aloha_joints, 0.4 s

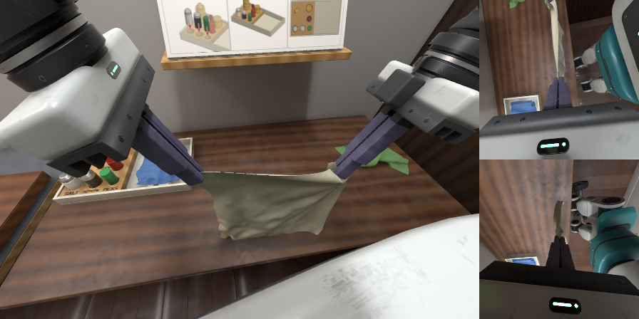R joints 149 88 -117 133 127 -95 164, 268 -262 1056, 1 35 -94, -93 35 12, 2. L joints 98 24 -61 116 -71 95 -2, 310 -9 1098, -1 -34 -94, -98 18 -5, 2. Torso joints 337. Base. Head -19 49. Camera 144 -25 1303, 63 -21 -75, -32 -95 0
[1.703, 0.411, -1.068, 2.026, -1.234, 1.652, -0.040, 0.01, 2.608, 1.537, -2.048, 2.327, 2.220, -1.661, 2.869, 0.02, 0.337, 0.000, 0.000, 0.000, -0.329, 0.850]

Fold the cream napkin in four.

[1.631, 0.427, -1.123, 2.021, -1.341, 1.610, -0.108, 0.00, 2.523, 1.542, -2.094, 2.326, 2.094, -1.577, 2.838, 0.00, 0.337, 0.000, 0.000, 0.000, -0.327, 0.850]
